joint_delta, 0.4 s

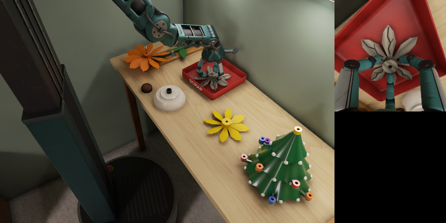R joints -21 24 44 30 -34 134, 502 191 33, 0 0 -100, -69 -73 0, 49, tips 0 -34 152, 29 17 152, -27 16 152. Torso joints 840. Base. Camera 138 -679 805, 11 67 -73, 97 -23 -6

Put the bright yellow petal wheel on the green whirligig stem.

R524393746478423524493t500498501i499499500m499500501 B500500500
